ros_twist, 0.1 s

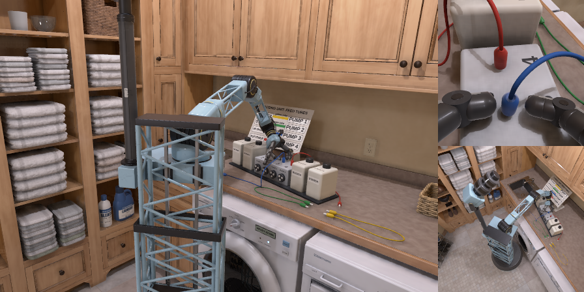R 677 -390 1092, -71 -42 -57, -54 84 5, 28, tips 0 -27 157, 30 116 164, 0 25 160, -30 114 166. Base. Camera -1172 -322 1669, 95 16 -27, 18 -98 2

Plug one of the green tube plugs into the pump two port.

twist: {linear: {x: 0.036, y: 0.018, z: 0.041}, angular: {x: 0.00, y: 0.00, z: 0.00}}
gripper: {position: 0.025}
thumb: {thumb_x: 0.000, thumb_y: 0.000, thumb_z: 0.000}
index: {index_x: 0.000, index_y: 0.015, index_z: -0.013}
middle: {middle_x: 0.000, middle_y: 0.000, middle_z: 0.000}
ring: {ring_x: 0.000, ring_y: 0.075, ring_z: -0.066}
cmd_vel: {linear: {x: 0.000, y: 0.000}, angular: {z: 0.00}}
